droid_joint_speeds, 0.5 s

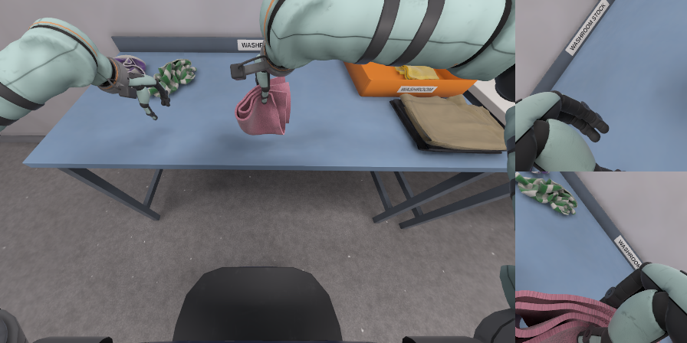R joints 111 48 -75 106 93 -92 102, 553 -11 1022, 9 2 -100, 98 20 9, 4, tips 12 23 105, 18 40 105, 4 40 105. L joints 69 77 -42 107 95 -81 56, 575 267 963, 1 0 -100, -96 26 -1, 44, tips 13 -11 105, 18 -68 106, 3 -68 105. Torso joints 173. Base. Head 0 46. Camera 184 1 1273, 52 0 -85, 0 -100 0

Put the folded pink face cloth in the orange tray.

[-0.02, 0.49, 0.03, 0.24, 0.15, -0.06, -0.01, 1.00, 0.000, 0.000, 0.000, 0.000, 0.000, 0.000, 0.000, 0.000, 0.000, 0.00, 0.00, 0.00, 0.00, 0.00, 0.00, 0.00, 0.46, 0.000, 0.000, 0.000, 0.000, 0.000, 0.000, 0.000, 0.000, 0.000, 0.000, 0.000, 0.000, 0.000, 0.00, 0.00]
